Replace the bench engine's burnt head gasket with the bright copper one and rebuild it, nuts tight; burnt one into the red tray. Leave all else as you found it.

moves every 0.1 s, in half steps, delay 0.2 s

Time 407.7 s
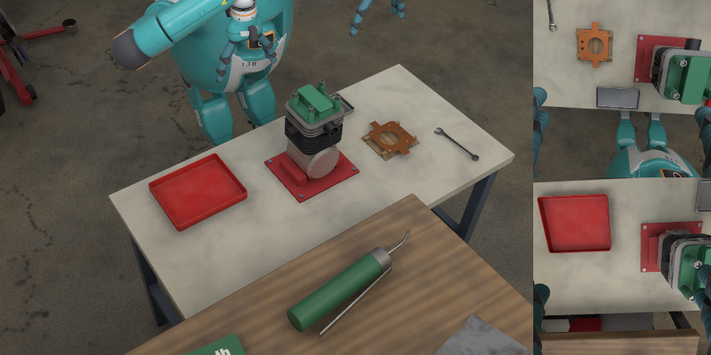C549 R487737548500600500582499557126t500425646i512574647m488574647e422714533 L569726581500600500418500442126t500575645i512426647m488426647e594702643

hold
hold
hold
R513504502500514500500t500506500i500494500m500494500e504488502 L508510507500486500500t500494500i500506500m500506500e504494516
R526506506500532500500t500512500i500488500m500488500e508476507 L516522516500470500500t500488500i500512500m500512500e510488533
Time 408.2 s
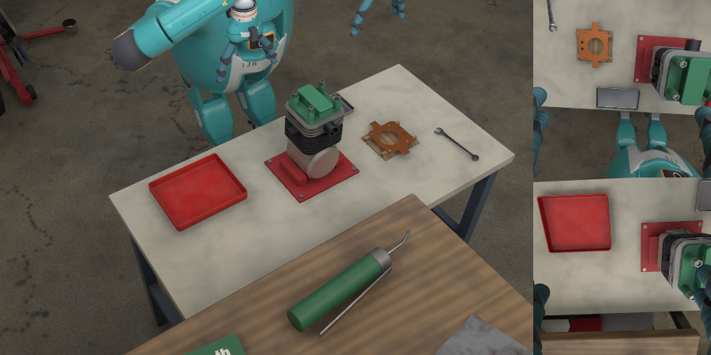C549 R487737548500600500582499557126t500425646i512574647m488574647e422714533 L569726581500600500418500442126t500575645i512426647m488426647e594702643

R543510510500554500500e517458513 L529536527500450500500t500488500i500512500m500512500e514480557
R558516513500574500500t500510499i500490499m500490499e530452515 L540550534500432500500t500490500i500511500m500511500e516482569
R572520514500592500500t500507500i500489500m500489500e550464511 L551562545498414501500t500493500i500504500m500504500e525500576
R581524516500604500500t500506500i500489500m500489500e566478506 L558572550498402501500t500495500i500504500m500504500e530520577
R585524516499608498500t500506500i500488500m500488500e571482508 L562576552500396500500t500500501i500501500m500501500e528526574
